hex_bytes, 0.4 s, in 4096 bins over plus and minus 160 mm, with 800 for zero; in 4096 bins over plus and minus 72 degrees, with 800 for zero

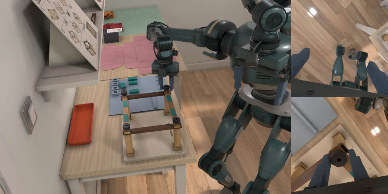R 38 680 1111, 1 100 0, 94 -1 -35, 35. L 266 442 667, 0 100 0, -65 0 76, 110. Base. Camera 840, -4 55 84, 100 8 0

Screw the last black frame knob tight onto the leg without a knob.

800800800800800809FFF800800800800800800000800800800
